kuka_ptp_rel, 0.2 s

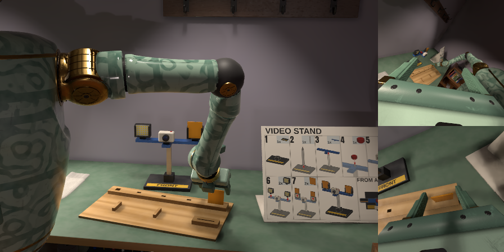R joints 45 94 -102 103 -13 -35 -38, 311 -607 69, 61 -32 -73, -47 -88 0, 69. L joints 53 49 -31 119 -72 60 -32, 406 82 487, 3 -99 -10, -92 -7 39, 110. Torso joints 401. Camera -889 -308 626, 95 -17 -27, -17 -99 1

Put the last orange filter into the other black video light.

R: PTP_REL {A1 -0.01, A2 0.04, A3 0.11, A4 -0.12, A5 -0.05, A6 0.54, A7 -0.25}
R: GRIP(34.8)
